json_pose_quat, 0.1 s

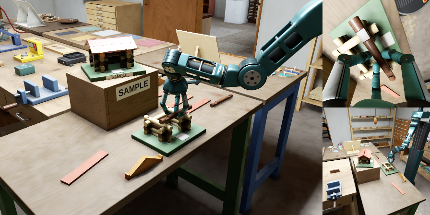R 523 168 116, 0 -1 -100, -49 87 -1, 26, tips 0 -21 151, 20 11 152, -18 10 151. Base. Camera -140 984 648, 60 -67 -44, -74 -67 1
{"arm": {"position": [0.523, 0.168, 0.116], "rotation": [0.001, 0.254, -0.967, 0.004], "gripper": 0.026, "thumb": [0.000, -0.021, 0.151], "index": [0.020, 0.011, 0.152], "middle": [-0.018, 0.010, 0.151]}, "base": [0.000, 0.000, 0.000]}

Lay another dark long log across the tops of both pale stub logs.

{"arm": {"position": [0.523, 0.171, 0.114], "rotation": [0.000, 0.255, -0.967, 0.002], "gripper": 0.011, "thumb": [0.000, -0.018, 0.151], "index": [0.014, 0.008, 0.150], "middle": [-0.015, 0.010, 0.150]}}
